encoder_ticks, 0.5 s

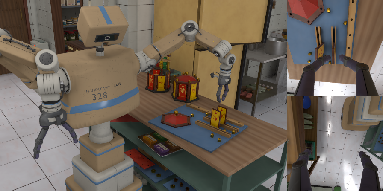R joints -8 138 21 128 -60 38 63, 290 -373 243, 0 0 -100, 0 100 0, 126, tips 0 -74 146, 0 74 147. L joints -26 130 -2 84 -57 37 19, 337 590 170, -1 0 -100, -7 100 0, 21, tips 0 19 146, 0 -19 146. Torso joints 429. Base. Camera 1113 -724 790, -68 63 -38, 68 74 1
1955,3617,2291,3510,1370,2478,2766,126,0,-74,146,0,74,147,1753,3523,2028,3005,1396,2474,2267,21,0,19,146,0,-19,146,429,0,0,2048

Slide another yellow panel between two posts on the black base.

1956,3616,2291,3510,1370,2479,2766,126,0,-74,146,0,74,147,1704,3520,2053,2992,1428,2464,2274,21,0,18,146,0,-19,146,429,0,0,2048
